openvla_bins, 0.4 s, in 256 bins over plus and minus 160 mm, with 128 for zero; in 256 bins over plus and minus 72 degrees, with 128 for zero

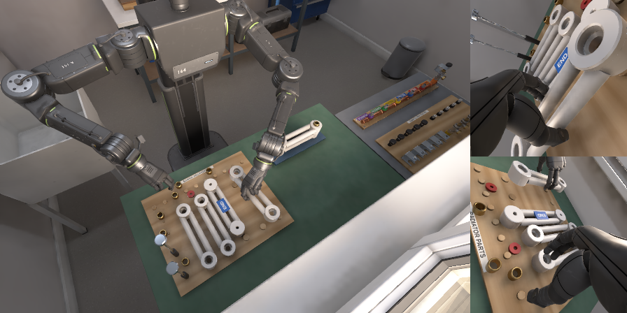R -257 93 802, -2 54 84, 92 35 -20, 54, tips 13 6 105, 20 72 106, 5 72 106, -8 34 55, -18 33 50. L 67 132 837, 19 74 64, 79 -51 35, 46, tips 14 -11 105, 20 -69 105, 5 -70 105, -8 -34 51, -17 -33 45. Base. Camera 1642, 2 -54 -84

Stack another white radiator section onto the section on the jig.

128 128 128 128 128 128 172 128 128 128 128 128 128 128 128 128 128 128 128 128 128 128 164 77 137 129 112 104 99 128 128 128 128 128 128 128 128 128 128 128 127 128 127 126 128 128 128
